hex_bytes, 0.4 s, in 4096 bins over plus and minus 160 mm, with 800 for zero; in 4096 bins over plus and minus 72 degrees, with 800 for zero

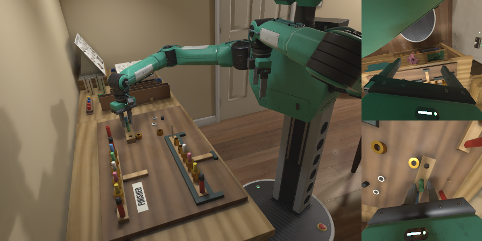R -301 584 1030, -1 100 -1, -69 -1 -72, 28. L 266 384 882, 1 100 1, -6 1 -100, 110. Base. Camera 678, -4 50 87, 100 8 0

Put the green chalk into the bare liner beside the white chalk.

7FB8008118018017E3E8E800800800800800800000800800800
